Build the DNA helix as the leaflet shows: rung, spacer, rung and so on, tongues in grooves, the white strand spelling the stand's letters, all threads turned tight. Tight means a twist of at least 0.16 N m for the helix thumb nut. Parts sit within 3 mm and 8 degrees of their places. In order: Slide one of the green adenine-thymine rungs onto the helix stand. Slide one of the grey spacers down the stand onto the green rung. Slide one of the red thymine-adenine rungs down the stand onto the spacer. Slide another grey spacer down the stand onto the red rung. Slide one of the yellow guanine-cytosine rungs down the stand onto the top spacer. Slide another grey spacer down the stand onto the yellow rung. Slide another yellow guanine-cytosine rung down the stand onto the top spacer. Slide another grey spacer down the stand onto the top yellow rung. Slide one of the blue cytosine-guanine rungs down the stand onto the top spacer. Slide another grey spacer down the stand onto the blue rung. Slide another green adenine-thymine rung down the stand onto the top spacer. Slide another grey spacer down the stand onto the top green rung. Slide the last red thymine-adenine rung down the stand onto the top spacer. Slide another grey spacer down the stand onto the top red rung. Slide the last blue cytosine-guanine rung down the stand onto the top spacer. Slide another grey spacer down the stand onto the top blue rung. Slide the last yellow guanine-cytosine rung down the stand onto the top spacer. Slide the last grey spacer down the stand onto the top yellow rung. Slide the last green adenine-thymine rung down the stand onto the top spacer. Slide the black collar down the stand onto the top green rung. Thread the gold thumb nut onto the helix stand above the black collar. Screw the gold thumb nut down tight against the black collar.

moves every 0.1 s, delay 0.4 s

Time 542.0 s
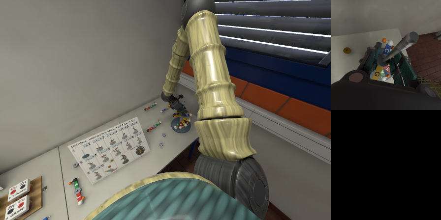C543 R539664420563576512519500402033e527506378 E458543

R500503499
R500502499
hold
hold
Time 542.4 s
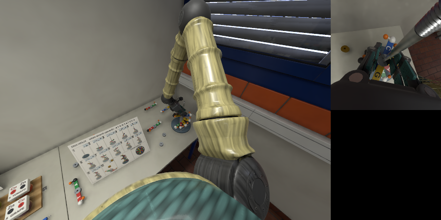C543 R539669421563577513520500402033e525510381 E458543

R500500500
hold
hold
hold
hold
